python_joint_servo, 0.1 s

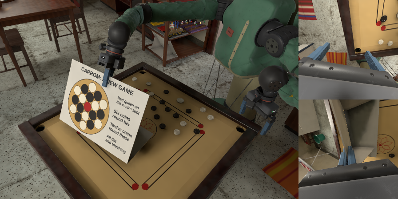R joints 91 8 -78 72 -108 76 -59, 961 192 270, 42 27 -87, -73 -47 -50, 3. L joints -11 72 31 134 90 -116 37, 462 527 185, 0 0 -100, 0 -100 0, 110. Torso joints 461. Base. Camera 1083 917 819, -30 -69 -66, -92 38 2
right.servo_j([1.596, 0.148, -1.353, 1.250, -1.885, 1.333, -1.033])
right.gripper.move(0.003)
left.servo_j([-0.198, 1.261, 0.548, 2.331, 1.567, -2.020, 0.643])
left.gripper.move(0.110)
torso.move(0.461)
base.move(0.000, 0.000, 0.000)

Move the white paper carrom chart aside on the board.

right.servo_j([1.612, 0.057, -1.362, 1.066, -1.897, 1.307, -1.062])
right.gripper.move(0.000)
left.servo_j([-0.199, 1.260, 0.549, 2.332, 1.567, -2.020, 0.643])
